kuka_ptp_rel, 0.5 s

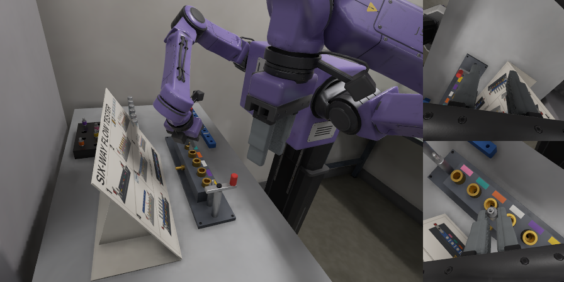R joints 115 -3 57 82 -3 -119 61, 388 -12 135, -41 -40 -82, -71 70 0, 15. L joints 157 70 51 112 -12 -134 17, 400 331 330, 0 0 -100, 95 31 0, 41. Torso joints 764. Base. Camera 631 573 534, -40 -75 -53, -90 42 10

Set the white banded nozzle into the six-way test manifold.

R: PTP_REL {A1 -1.86, A2 -2.75, A3 -1.18, A4 -2.81, A5 0.56, A6 0.05, A7 -0.43}
R: GRIP(0.0)
L: PTP_REL {A1 -0.01, A2 0.15, A3 -0.03, A4 -0.03, A5 -0.05, A6 -0.08, A7 -0.08}
